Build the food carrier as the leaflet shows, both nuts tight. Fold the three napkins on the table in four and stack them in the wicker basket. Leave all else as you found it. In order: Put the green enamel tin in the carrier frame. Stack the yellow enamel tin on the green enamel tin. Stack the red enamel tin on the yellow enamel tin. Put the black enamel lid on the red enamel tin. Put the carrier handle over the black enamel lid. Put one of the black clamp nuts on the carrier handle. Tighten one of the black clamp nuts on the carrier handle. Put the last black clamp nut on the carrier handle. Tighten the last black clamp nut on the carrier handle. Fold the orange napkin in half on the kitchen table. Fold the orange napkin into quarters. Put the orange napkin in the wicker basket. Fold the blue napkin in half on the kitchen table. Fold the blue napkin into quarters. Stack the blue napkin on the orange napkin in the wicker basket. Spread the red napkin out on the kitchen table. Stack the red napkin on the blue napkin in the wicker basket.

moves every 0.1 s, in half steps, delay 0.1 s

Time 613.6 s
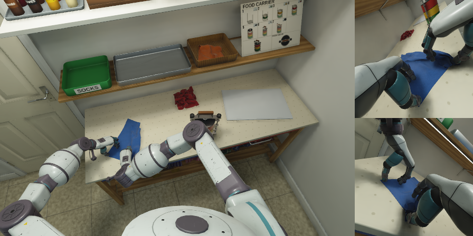C555 R415803385495594533487466593052t521523653i530594654m506594654e519709370 L383806403503600504436505424052t521478653i530406655m506406655e350709281

hold
L500508500498500501500
Rt500497501 L500508500497500503500t500498500i500502500m500502500
L501508502t501498500
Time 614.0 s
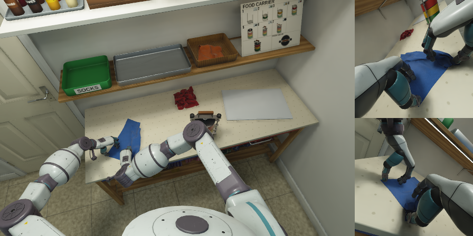C555 R415803385495594533487467593051t521523653i530594654m506594654e519709370 L383806403502600502436503424051t521478653i530406655m506406655e351708282

Lt501497500i500502500
Rt501496500 L501506502i500502500
L501508504t501490499i500506499m500502499
Lt502482497i500511497m500505498
Rt501495501 Lt502473495i500516497m500508498
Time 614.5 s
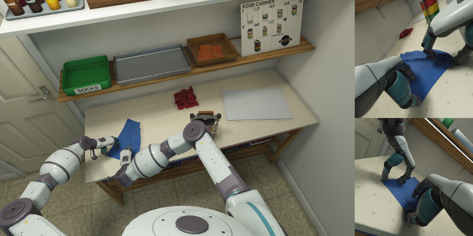C555 R415803385495594533487467593051t521523653i530594654m506594654e519709370 L383806403501600501436502423049t521478653i530409655m506408654e351708283

L504508505t502474494i500513497m500508498
L504506505t502481495i499510498m500507499
L501502504t501492498i500506499m501506500
Rt501495500 L501502502t500498501i500503500m501505501
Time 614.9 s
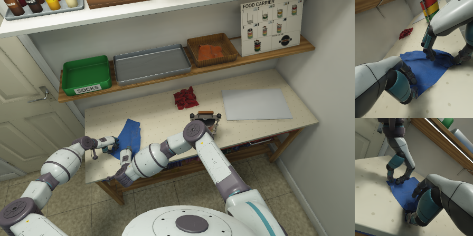C555 R415803385495594533487467593052t521522653i530594654m506594654e519709370 L384807403501600502436502424012t523453648i530425651m506416652e351709283

L501502502t499502502i500501501
Lt499504502i500499501
Lt499506503i500498502m500502501
Lt499507503i500497502
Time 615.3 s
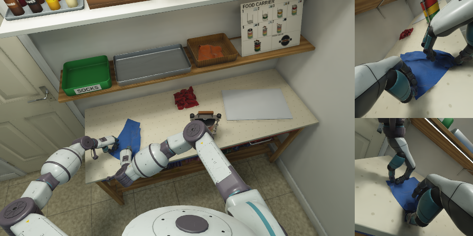C555 R415803385495594533487467593052t521522653i530594654m506594654e519709370 L384807404501600502436503424006t523451649i530428652m506420653e351709283

Lt499507503i500497502
hold
Rt500495501
L498504501t499505502
L498496501t499506502i500498501
L498488501m499500501e496488499
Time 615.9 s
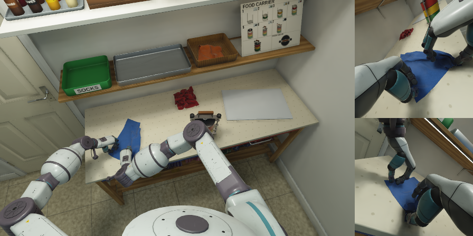C555 R415803385495594533487467593052t521522653i530594654m506594654e519709370 L384806404502600502436503423011t522455651i530426654m506422654e351709283

L501480504t500509501i500494501m499496501e494484500
L505476507t500515501i500486501m500488501e496486501
Rt501495501 L504484505t500519500i500481500m500485500e499492503
L501490504t500516500i500484500m500485500e501494502
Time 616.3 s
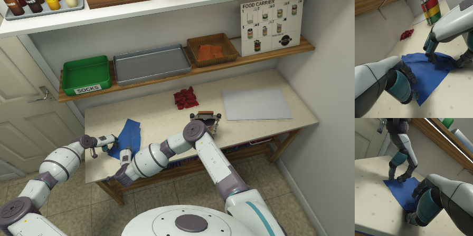C555 R414803385495594533487467593052t521522653i530594654m506594654e519710371 L385803404501600502436503423022t521463653i530422655m505420655e350706283

Li500491499e501498502
Rt501495500 Lm500496500
Lt500501500
L499502503
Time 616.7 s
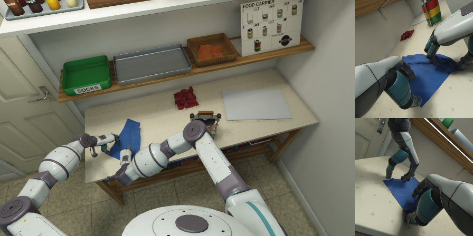C555 R415803385495594533487467593052t521522654i530594654m506594654e519709370 L385801405501600502436502424057t521481653i530403655m506403655e350705283

L499502503500502500500t500497500i500502500m500502500
L499510498498506501500t500496500i500501500m500501500
L501518496495510504500t500493499i500503500m500502499
L501522497t500499500i500500501m500501500
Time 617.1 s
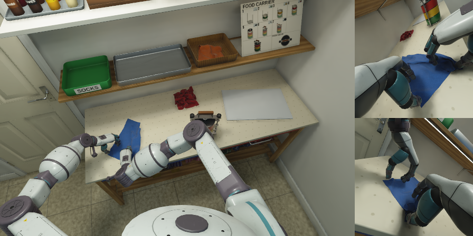C555 R415803386495594533487467593053t521522653i530594654m506594654e519709370 L385802405501600502434502425054t521479653i530404654m506405655e351706284

L500518500i500501500
L500514500
L500510500500502500500
L498508501
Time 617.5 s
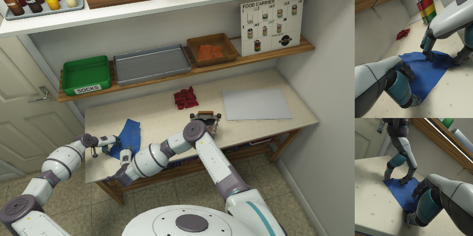C555 R415803386495594533487467593053t521522653i530594654m506594654e519709370 L385806404500600500432500427052t521477653i530405655m506405655e352708285

L498508501
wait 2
Lt500499500i500501500m500502500
Lt500497500m500501500
Lt501493499i500504500m500502500
Lt501489498i500506499m500503499
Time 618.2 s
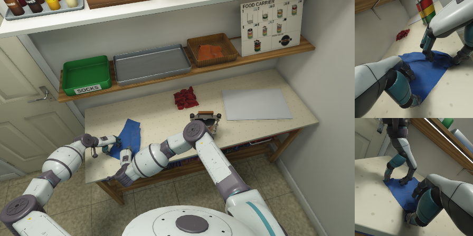C555 R415803385495594533487467593052t522522653i530594654m506594654e519709370 L385806404500600500431500427051t521478653i530406654m506406654e352708286

Lt501488498i500508499m500505499
L497508499t500490498i500509499m500505499
Lt500492499i500509499m500504500
L497508499t500492499i500510499m500504500
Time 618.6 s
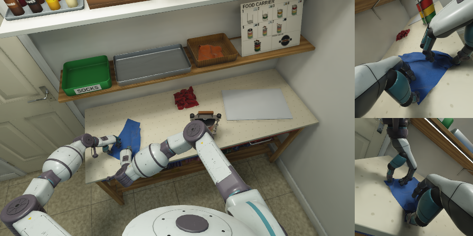C555 R415803385495594533487467593052t522522653i530594654m506594654e519709370 L386806405500600500431500427037t522467652i530409654m506410654e353709286

Lt500493499i500509499m500504500
L498508501m500504499
Lt500499501m500503500
Lt500503501i500502500
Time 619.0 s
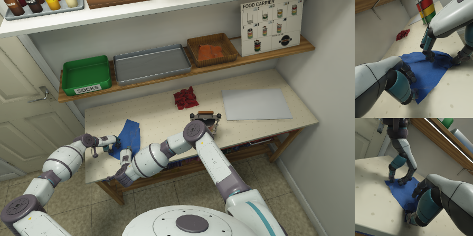C555 R415803385495594533487467593052t522522653i530594654m506594654e519709370 L386806405500600500431500427022t522458650i530416653m506415653e353709286

Lt499505502
hold
Lt500505501i500501500
Lt500504501i500501501m500500501
Li500500501
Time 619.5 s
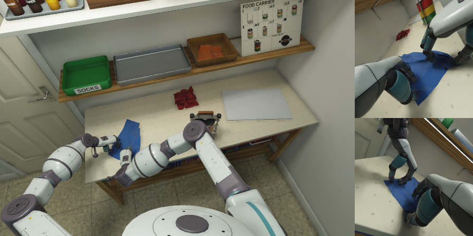C555 R415803385495594533487467593052t522522653i530594654m506594654e519709370 L386806405500600500431500427024t522461652i530417654m506417654e353709286

L497508497500500500500t500504501
L495508498502500499500
L497508497502500499500t500504501
hold
Lt499505501
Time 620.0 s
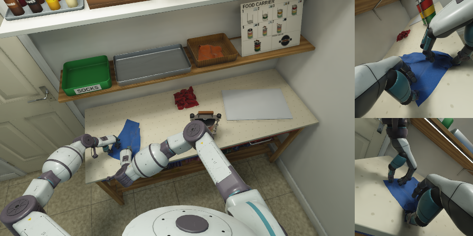C555 R415803385495594533487467593052t522522653i530594654m506594654e519709370 L386806405501600501431502427025t522463652i530417655m506417654e352709285

Lt500506501
hold
Rt500494500 Lt499507501
Lt500503501i500502500m500502500
Lt500501501m500501500
Lt500495499i500505499m500502499
Rt500495501 Lt501487496i500510497m500505498
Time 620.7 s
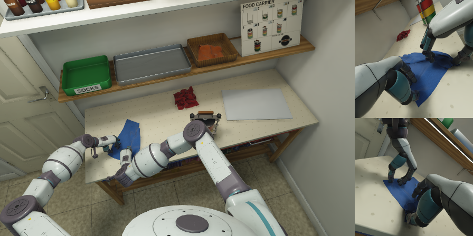C555 R415803386495594533487467593053t521521653i530594654m506594654e519709370 L386806405501600501431501427025t522463653i530418655m506418654e352709285

L498508501501500497500t502480494i500514496m500507498
Lt502479493i500513496m500507498
L498504501m500505498
Lt500494498m500504499
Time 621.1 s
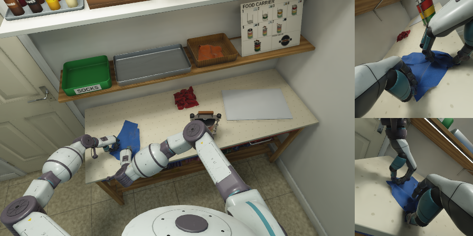C555 R415803386495594533487467593053t521522653i530594654m506594654e519709370 L386807405502600502431502427000t523445647i530431651m506425652e352710285

Lt500498500i500503499m500502500
Lt500500501i500502500m500501501
Lt500503502i500501501
Lt500505503i500500501m500500501
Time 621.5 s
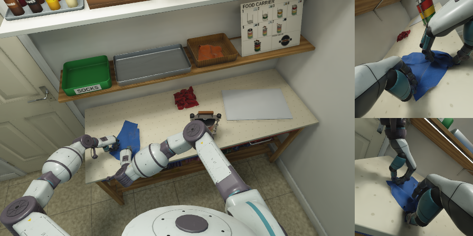C555 R415803386495594533487467593053t521521653i530594654m506594654e519709370 L385807404502600502431503427000t523445648i530430652m506427652e352710285

Lt500506503i500499501m500499501
Lt500506502i500498501
Lt500506502i500497501m500499501
hold
Lt499506502i500497501
Li500497501
Lt499506502
L498498501m500499501
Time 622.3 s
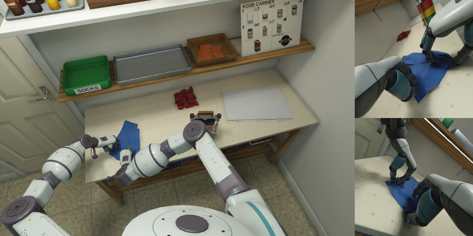C555 R415803386495594533487467593053t521522653i530594654m506594654e519709370 L386806405502600502431503427004t522451651i530428653m506426654e352710285

L498490501t500506502i500498501
L498480501t500507502i500496501m500497501
Rt501495500 L500474500t500512501i500489501m500490500e493478498
L500476500t500518500i500483500m500486499
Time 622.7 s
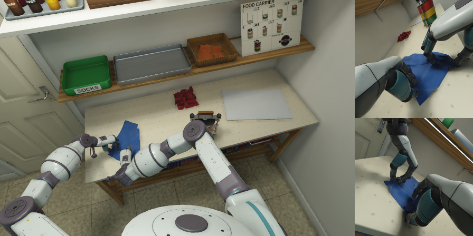C555 R415803386495594533487467593053t521522653i530594654m506594654e519709370 L385803405502600502431503427013t521458653i530425654m506424655e352708284

L500482500t500517500i500484500m500486500
L500492500m500490500
hold
hold
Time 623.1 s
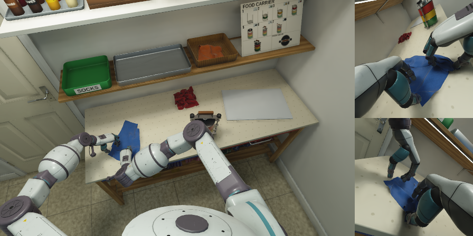C555 R415803386495594533487467593053t521521653i530594654m506594654e519709370 L385800404502600502431503427048t521476653i530407655m506409655e351705284

Lm500499500
hold
hold
Rt501496501
hold
hold
L501502502
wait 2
L498502501
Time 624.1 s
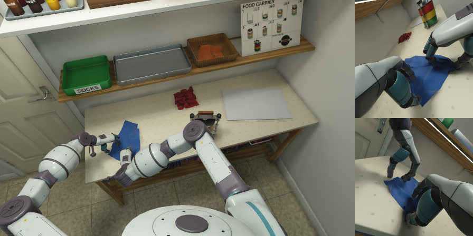C555 R415803385495594533487467593052t521522653i530594654m506594654e519709370 L386800405502600502431503427050t521477653i530407655m506407654e351705284

hold
L500502500500502500500
L501504497500510500500
L502506495500518500500
L502508495498522501500
L502508495498522501500
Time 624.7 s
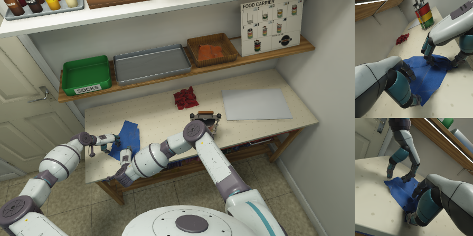C555 R415803385495594533487467593052t521522653i530594654m506594654e519709370 L386801404502600502427503432050t521477653i530407655m506407654e351707284

L502508495500522500500
L501510496500520500500
L501512497
Rt501495500 L500512500
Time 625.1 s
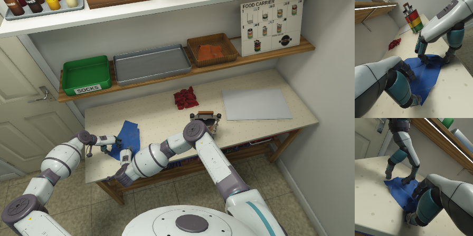C555 R415803385495594533487467593052t521522653i530594654m506594654e519709370 L386802403502600502418502443050t521477653i530407655m506407654e353710287

L500516500
L498516501
L498514501
L498510501
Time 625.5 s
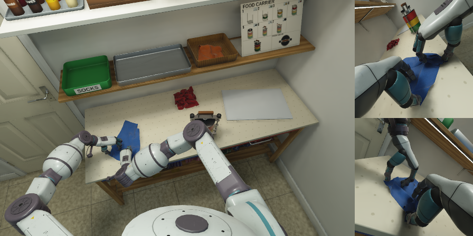C555 R415803386495594533487467593053t521522653i530594654m506594654e519709370 L387805403502600501416502446050t521477653i530407655m506407654e354711287

L500508500
L500506500
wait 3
L501506502t500498500i500502500m500502500
Rt500495501 Lt500495500i500503500m500501500
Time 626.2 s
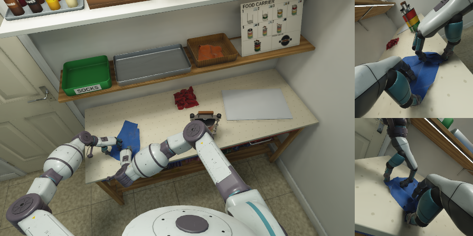C555 R415803385495594533487467593052t522522653i530594654m506594654e519709370 L387806403501600501416502446050t521477653i530407655m506407654e355712288

Lt501488498i500507499m500503499
L503506501t501483497i500509498m500505499
Lt502476495i500513497m500508498
Lt502477494i499513497m500509498
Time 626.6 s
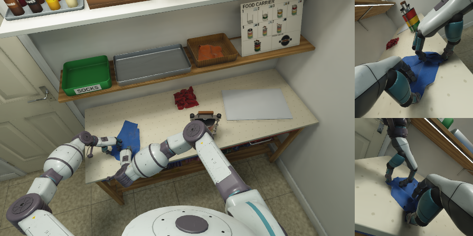C555 R415803385495594533487467593052t521522653i530594654m506594654e519709370 L387806403501600501416501445033t522467652i530415653m506411654e355712288

L503504501t501483496i499511498m500508499
L501502502t500493498
Lt499502502i500501501
Rt501495500 Lt499507503i501498502m500501501
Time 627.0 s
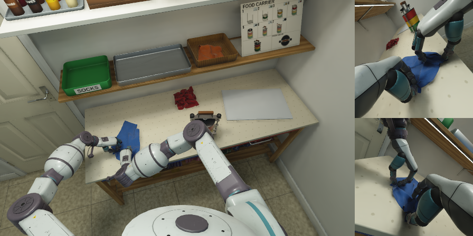C555 R415803385495594533487467593052t521522653i530594654m506594654e519709370 L387807403502600501416502446004t523448647i529427651m506420652e355712288

Lt499508504i501497502
Lt499507503i500497502m500501501
Lt499505502
Lt499505502i500498501m500501501
hold
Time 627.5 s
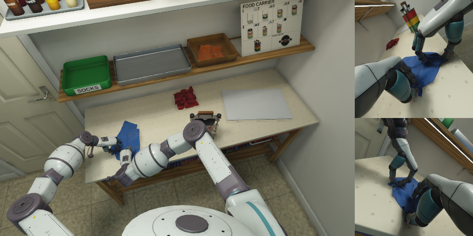C555 R415803386495594533487467593053t522522653i530594654m506594654e519709370 L387806403502600501416502446013t522456652i529424654m506421654e355712288

hold
L500506500t499506501i500498500m500499500
hold
L500508500501502497500t499508501i500497500m500498500
Rt500495501 Lt500506502i500499501m500500501e501498502
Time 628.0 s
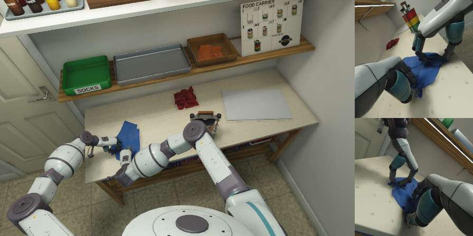C555 R415803385495594533487467593053t522522653i530594654m506594654e519709370 L388806403502600501416502446016t522457652i530422654m506421654e355712288

L498508501t499507502
Lt500505502m500501500
Lt499500501i500503500m500504500
Lt499499501i500506500m500506500
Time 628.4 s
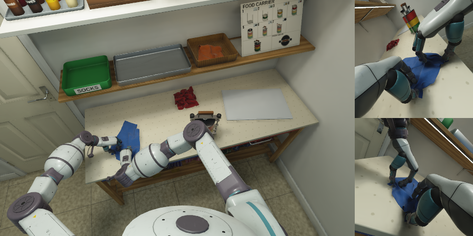C555 R415803385495594533487467593052t522522653i530594654m506594654e519709370 L388806403503600502416503446017t522459652i530421655m506421655e355712289

Lt499498501i500506500
Lt499498501i500506500m500506500
Lt499497500i500506499m500506499
Lt499496500i500506500m500506500
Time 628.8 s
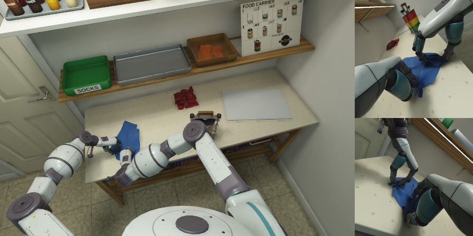C555 R415803385495594533487467593052t521522653i530594654m506594654e519709370 L387806403502600502416503446008t522456653i530428655m506428655e355711289

Rt500494500 Lt499495500i500506500m500506500
Lt499495500i500505500m500505500
Lt499494499i500507499m500506499
Lt499492499i500507499m500506499
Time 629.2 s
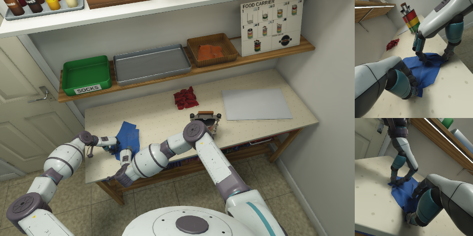C555 R415803385495594533487467593052t521522653i530594654m506594654e519709370 L387806403502600502416503446000t522454654i530433655m506434655e355711289

hold
Lt500490497i500506498
Lt501478493i499513495m501507497
Lt502469488i499519492m501510495
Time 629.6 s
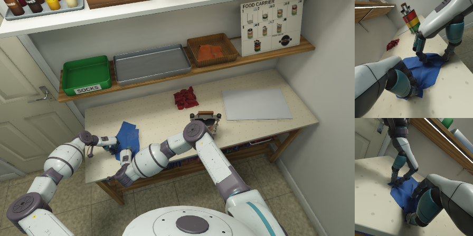C555 R415803385495594533487467593052t522522653i530594654m506594654e519709370 L388806403502600502416503446000t522455655i530436655m505437655e355711289

Lt502467487i498520491m501511494
hold
Li493514494m501509495
Li494510496
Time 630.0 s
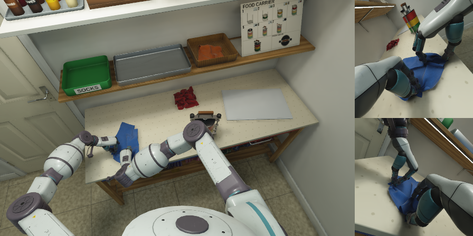C555 R415803385495594533487467593052t521522653i530594654m506594654e519709370 L387806403502600502416503446000t522452654i535444652m505439654e355711289

hold
Li499514493
hold
Li495511495
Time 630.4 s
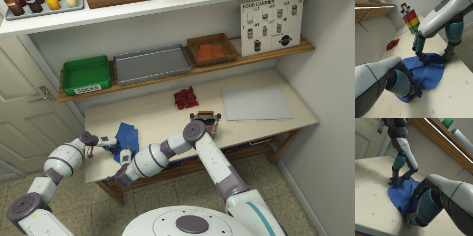C555 R415803385495594533487467593052t521522653i530594654m506594654e519709370 L387806403503600502416503446000t520449653i534445652m504437655e355711288

Li495508496
hold
Li496511495
hold
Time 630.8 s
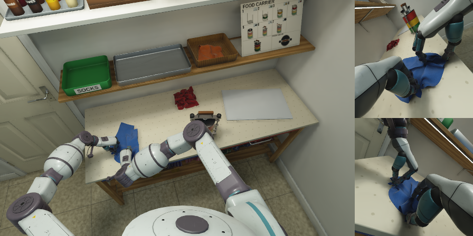C555 R415803385495594533487466593053t521522653i530594654m506594654e519709370 L387806403503600502416503446000t520449653i533443653m504437655e355711288

Li496513494
hold
hold
Rt500495501
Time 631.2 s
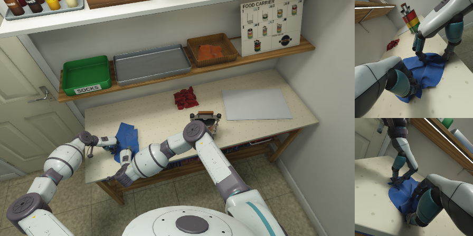C555 R415803385495594533487466593053t521522653i530594654m506594654e519709370 L387806403503600502416503446000t519449653i533444653m504437655e355711288

Li496511494
hold
hold
Rt500495500 Li501514494
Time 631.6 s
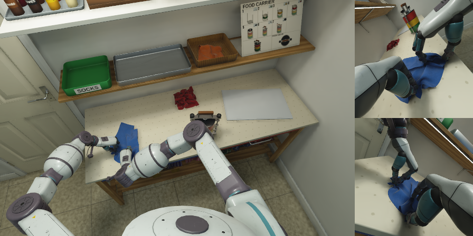C555 R415803385495594533487466593052t521522653i530594654m506594654e519709370 L387806403502600502416503446000t517449653i528443653m504436656e355711288

hold
L501508502
L501500502
L501492502
L500484500
L498480501
